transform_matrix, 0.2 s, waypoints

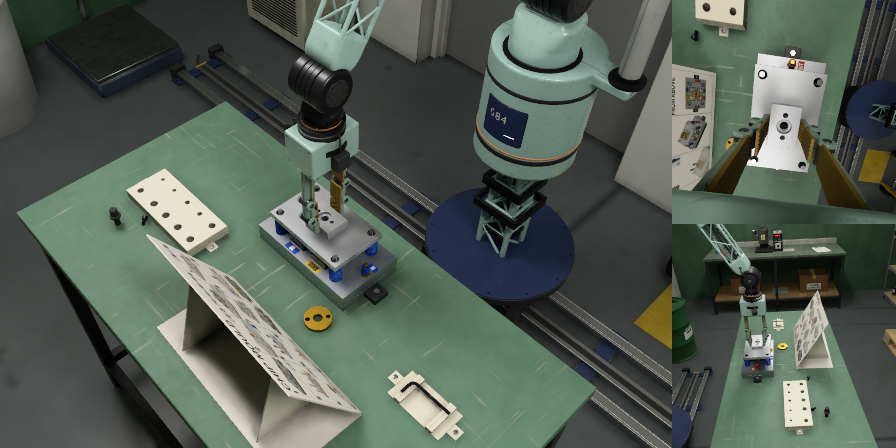R 761 -2 133, 0 0 -100, -100 0 0, 55. Base. Camera 1390 741 1198, -44 -50 -75, -74 67 -1
matrix: -0.002 -1.000 -0.002 0.761 -1.000 0.002 -0.003 -0.002 0.003 0.002 -1.000 0.133; gripper: 0.055
base: 0.000 0.000 0.000

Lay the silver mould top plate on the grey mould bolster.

matrix: -0.003 -1.000 0.000 0.761 -1.000 0.003 -0.003 -0.002 0.003 0.000 -1.000 0.132; gripper: 0.045
